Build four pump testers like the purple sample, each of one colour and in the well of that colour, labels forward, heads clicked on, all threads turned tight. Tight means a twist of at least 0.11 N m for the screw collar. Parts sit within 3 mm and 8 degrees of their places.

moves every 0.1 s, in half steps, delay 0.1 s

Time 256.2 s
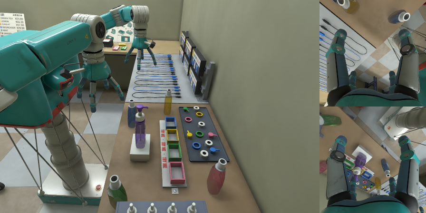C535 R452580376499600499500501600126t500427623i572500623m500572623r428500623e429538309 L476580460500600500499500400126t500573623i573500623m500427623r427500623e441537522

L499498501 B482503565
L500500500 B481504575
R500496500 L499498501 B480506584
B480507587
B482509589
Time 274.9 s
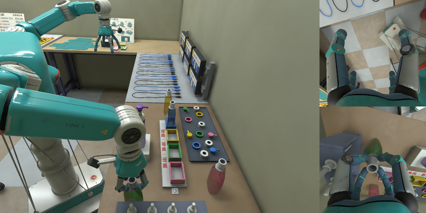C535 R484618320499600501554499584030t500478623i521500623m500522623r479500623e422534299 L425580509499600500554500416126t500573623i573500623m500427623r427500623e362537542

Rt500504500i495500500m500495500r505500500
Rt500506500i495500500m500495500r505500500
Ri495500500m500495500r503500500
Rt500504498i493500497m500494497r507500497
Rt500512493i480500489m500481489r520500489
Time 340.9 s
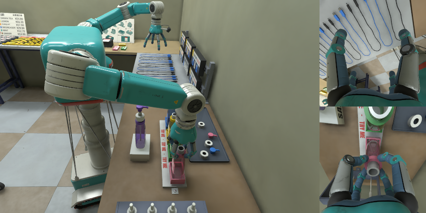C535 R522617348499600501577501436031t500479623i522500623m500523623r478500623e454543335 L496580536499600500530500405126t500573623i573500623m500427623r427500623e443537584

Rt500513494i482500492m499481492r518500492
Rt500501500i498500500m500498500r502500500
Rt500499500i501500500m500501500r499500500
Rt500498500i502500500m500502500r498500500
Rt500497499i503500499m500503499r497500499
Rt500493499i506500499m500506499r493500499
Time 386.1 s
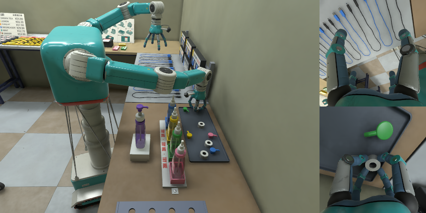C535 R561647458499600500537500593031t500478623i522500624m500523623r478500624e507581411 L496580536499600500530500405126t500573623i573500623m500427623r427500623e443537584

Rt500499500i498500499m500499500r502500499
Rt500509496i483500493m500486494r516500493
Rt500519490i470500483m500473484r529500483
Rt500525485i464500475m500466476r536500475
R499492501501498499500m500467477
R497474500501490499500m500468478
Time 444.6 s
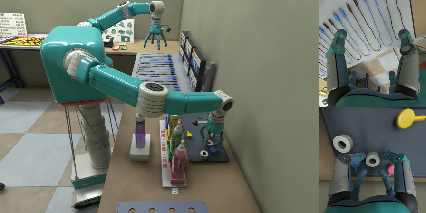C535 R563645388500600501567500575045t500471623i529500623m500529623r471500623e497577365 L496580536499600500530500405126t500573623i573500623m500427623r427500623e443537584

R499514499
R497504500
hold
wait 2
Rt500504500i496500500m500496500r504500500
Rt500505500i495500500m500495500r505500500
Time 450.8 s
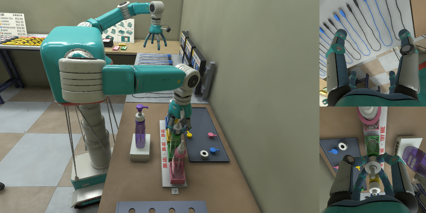C535 R521612372499600500431499573026t500481622i520500622m500520622r481500622e460546336 L496580536499600500530500405126t500573623i573500623m500427623r427500623e443537584

R499500499500532500500t500522487i468500479m500468479r531500479
R499500499500566500500t500519489i472500483m500472483r528500483
R500500500500588500500t500517491i474500485m500475486r525500485
R500500500500602500500t500516492i476500487m500477487r524500487
R499500499500608500500t500515493i478500488m500478489r522500488
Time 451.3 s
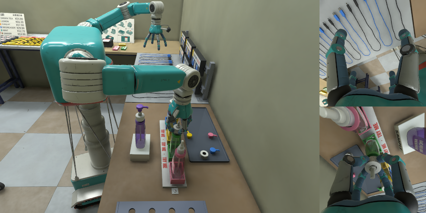C535 R521612372499600500485499599027t500480622i520500622m500520622r481500622e460546336 L496580536499600500530500405126t500573623i573500623m500427623r427500623e443537584

R499500499499610499500i479500489m500479490r521500489
R500500500499608499500t500514493m500480490
R500500500500610500500i480500490r520500490
R499500499500610500500m500481490
R499502499500608500500i481500490m500481491r519500490
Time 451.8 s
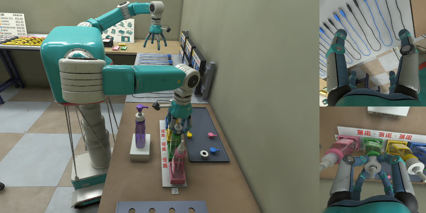C535 R521612371499600500577501564027t500480622i520500622m500520622r480500622e460546336 L496580536499600500530500405126t500573623i573500623m500427623r427500623e443537584

R500502500500608500500t500513494i481499491
R500500500500610500500
R499500499500610500500i481499491m500482492
R499502499500608500500
R499502499500608500500
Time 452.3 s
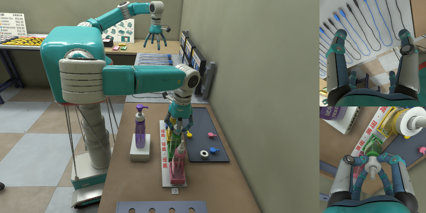C535 R521612371499600500595501469027t500480622i520500622m500520622r480500622e460546336 L496580536499600500530500405126t500573623i573500623m500427623r427500623e443537584

R500500500500610500500
R500500500500610500500
R499502499500608500500
R499502499500608500500
R499500499500608500500
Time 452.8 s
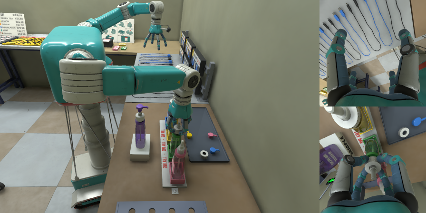C535 R521612372499600500524500403027t500480622i520500622m500520622r480500622e460546336 L496580537499600500530500405126t500573623i573500623m500427623r427500623e443537584

R499502499500610500500i482499492r519499491
R499502499500608500500i482499492r519499491
R499500499500596500500i482499492r519499491
R499502499500578500500i481499491r519499491
R499502499500546500500
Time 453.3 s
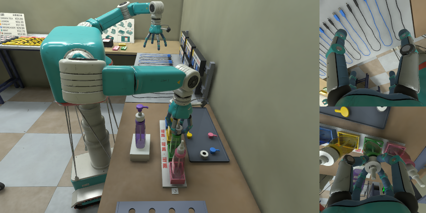C535 R521612372499600500438499422027t500480622i521500623m500520622r480500622e460546336 L496580536499600500530500405126t500573623i573500623m500427623r427500623e443537584

R499500499500516500500i481499491r519499491
Ri482499491r519499491
Ri482499491r519499491
Rt500510495i486499494m500486494r514499493
Rt500503498i495500498m500495498r505500498
Rt500499500i501500500m500501500r499500500
Rt500498500i502500500m500502500r498500500
Rt500497500i503500500m500503500r497500500
Rt500497500i504500500m500503500r497500500
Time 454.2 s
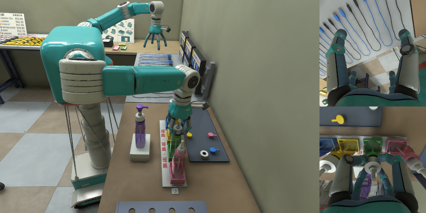C535 R521612371499600500432499426032t500477622i523500623m500523623r477500623e460546336 L496580536499600500530500405126t500573623i573500623m500427623r427500623e443537584

Rt500497500i503500500
Rt500499500m500502500
R499496499500494500500t500499500i501500500m500502500r498500500
R500496500500466500500t500499500i501500500r498500500
R500498500500434500500i501500500
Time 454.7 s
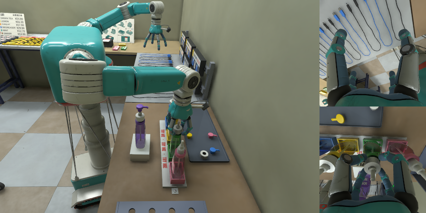C535 R521612371499600500441499419038t500475622i526500623m500526623r474500623e460546336 L496580536499600500530500405126t500573623i573500623m500427623r427500623e443537584

R499498499500408500500t500498500m500501500
R497496500500392500500
R497496500500386500500r499500500
R499498499500384500500
R499498499500384500500
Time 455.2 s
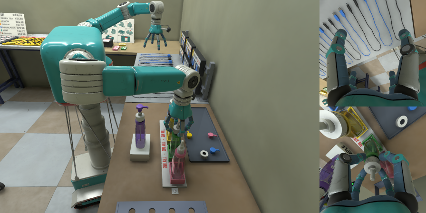C535 R521612371499600500535500406041t500473622i527500623m500527623r473500623e460546336 L496580536499600500530500405126t500573623i573500623m500427623r427500623e443537584

R500498500501384501500t500500501
R499496501501384501500i501500500
R497498500500384500500
R497498500500384500500
R499496499500384500500
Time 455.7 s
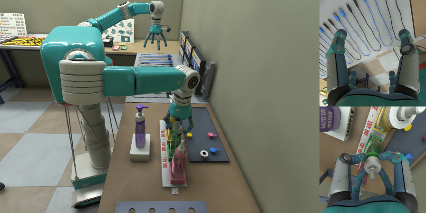C535 R521612371499600500599501488041t500473623i527500623m500527623r473500623e460547336 L496580536499600500530500405126t500573623i573500623m500427623r427500623e443537584

R500496500500384500500
R500498500500386500500
R497498500500384500500
R497498500500384500500
R499496499500384500500
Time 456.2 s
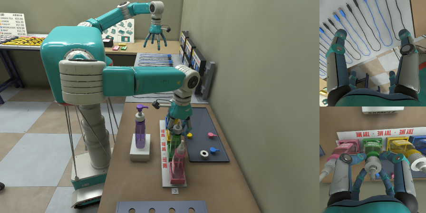C535 R521612371499600500557500582041t500473623i527500623m500527623r473500623e460546336 L496580536499600500530500405126t500573623i573500623m500427623r427500623e443537584

R500496500500382500500
R499498499500384500500
R497498500500386500500
R497496500500384500500
R499496501500384500500
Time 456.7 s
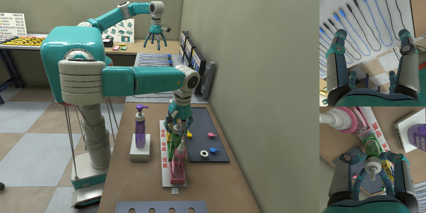C535 R521612371499600500453499588041t500473623i527500623m500527623r473500623e460547336 L496580536499600500530500405126t500573623i573500623m500427623r427500623e443537584

R500498500500384500500
R499498499500384500500
R499498499500384500500
R497496500500386500500
R497496500500398500500
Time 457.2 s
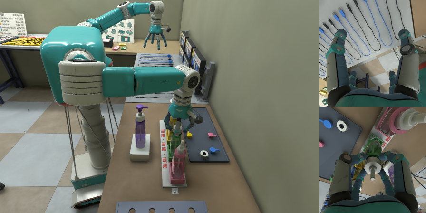C535 R521612371499600500400499499041t500473623i527500623m500527623r473500623e460547336 L496580536499600500530500405126t500573623i573500623m500427623r427500623e443537584

R500498500500416500500
R500498500500452500500
R499498499500484500500
hold
hold
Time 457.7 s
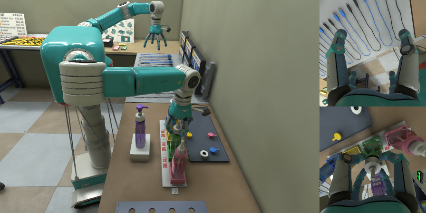C535 R521612371499600500408499460041t500473623i527500623m500527623r473500623e460547336 L496580536499600500530500405126t500573623i573500623m500427623r427500623e443537584

Rt500505499i497500500m500497500r503500500
Rt500506499i496500500m500496500r504500500
Rt500505500i496500500
Rt500504500i496500500m500496500r504500500
Rt500504500i496500500m500496500r504500500
Rt500503500i496500500m500496500r504500500
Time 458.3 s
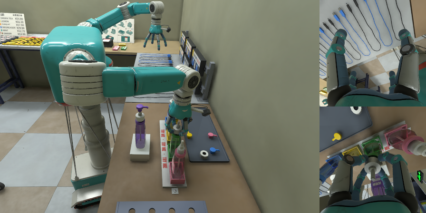C535 R521612371499600500408499461031t500479623i523500623m500523623r477500623e460547335 L496580536499600500530500405126t500573623i573500623m500427623r427500623e443537584

Rt500499500i496500500m500501500r499500500
Rt500501500i499500500m500499500r501500500
Rt500507497i493500497m500491497r509500497
Rt500512495i487500494m500484493r516500493
R497498500500504500500i487500494
R499498501500532500500t500510496r514500494
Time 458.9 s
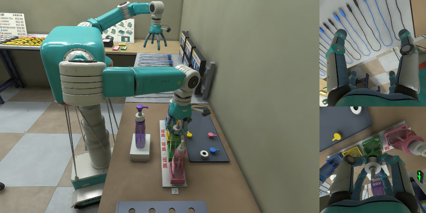C535 R521612371499600500408499462028t500480623i520500623m500521623r479500623e460547335 L496580536499600500530500405126t500573623i573500623m500427623r427500623e443537584

R500496500500566500500m500486494
R499498499500594500500
R497498500499608499500
R497498500499614499500
R500498500500616500500
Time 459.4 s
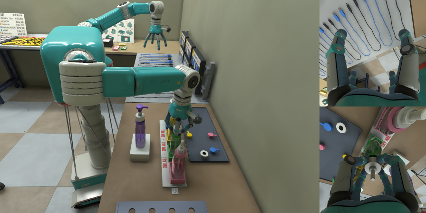C535 R521612371499600500411499545028t500480623i520500623m500521623r479500623e460547335 L496580536499600500530500405126t500573623i573500623m500427623r427500623e443537584

R500498500500618500500
R500498500500616500500t500511495i486500493m500484493r515500493
R497498500500616500500t500510495i488500494m500486494r514500494
R497498500500616500500
R500498500499614499500t500511495i486500494m500484493r516500493
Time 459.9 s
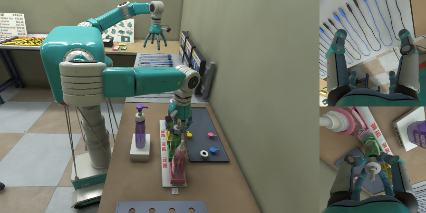C535 R521612371499600500499500600028t500481623i520500622m500521623r479500623e460547335 L496580536499600500530500405126t500573623i573500623m500427623r427500623e443537584

R500498500499616499500t500509496i488500495m500486494r514500494
R499498501500616500500
R499498499501616499500t500510496i487500495m500485494
R499498499501618499500i488500495m500486494
R497498500500618500500
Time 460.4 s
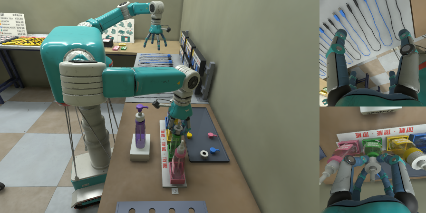C535 R521612371499600500588501547028t500481623i520500622m500521623r479500623e460547335 L496580536499600500530500405126t500573623i573500623m500427623r427500623e443537584

R500498500500616500500t500510495i487500494m499485493
R500498500500616500500t500512494i485500493m499483492r516500492
R499500499500616500500t500510495i487500494m499485493r515500493
R499500499500616500500
R499498499500616500500t500509496i488500495m499486494r513500495
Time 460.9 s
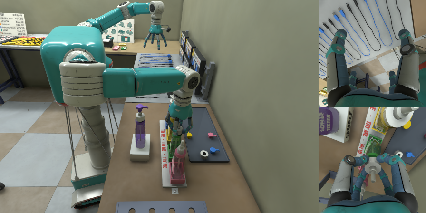C535 R521613371499600500582501443027t500481623i520500622m500521623r479500623e460547335 L496580536499600500530500405126t500573623i573500623m500427623r427500623e443537584

R497498500500616500500t500511495i486500493m499484493r515500493
R497500500499616499500t500512495i485500493m499483493r516500493
R499500499499616499500t500512494i484500492m499482492r517500492
R499498499500616500500t500514494i482500492m499480491r519500491
R500500500500614500500t500512495i485500494m499483493r516500493
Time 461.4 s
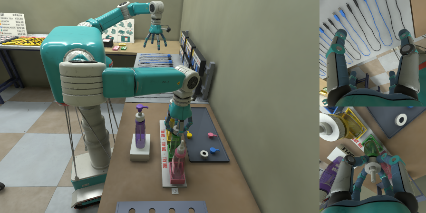C535 R521613371499600500487500401027t500481623i520500622m500521623r479500623e460547335 L496580536499600500530500405126t500573623i573500623m500427623r427500623e443537584

R500500500500602500500t500510496i487500495m499485494r514500494
R499498499500582500500t500511494i485500493m499483492r516500492
R497500500500548500500t500510495i487500494m499485493r514500494
Rt500510496i488500495m499486494
Rt500510496i487500494m499485494
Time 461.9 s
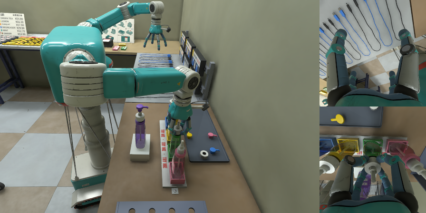C535 R521613371499600500433499426027t500480623i520500623m500521623r479500623e460548335 L496580536499600500530500405126t500573623i573500623m500427623r427500623e443537584

R499498499t500512495i485500493m499483492r516500493
Rt500510496i488500495m499486495r513500495
Rt500503499i496500499m500495499r505500499
Rt500499500i501500500m500501500r499500500
Rt500498500i502500500m500502500r498500500
Rt500497500i503500500m500503500r497500500
Rt500496500i504500500m500504500r496500500
Rt500495500i505500500r496500500
Rr498500500
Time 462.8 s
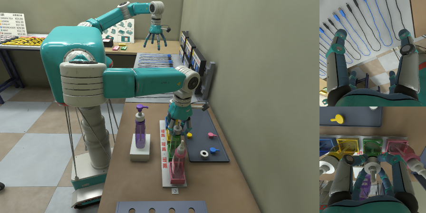C535 R521613371499600500433499426036t500476623i524500623m500525623r475500623e460548335 L496580536499600500530500405126t500573623i573500623m500427623r427500623e443537584

Rr499500500
hold
R500498500500496500500
R500498500500470500500
R499496501501438499500
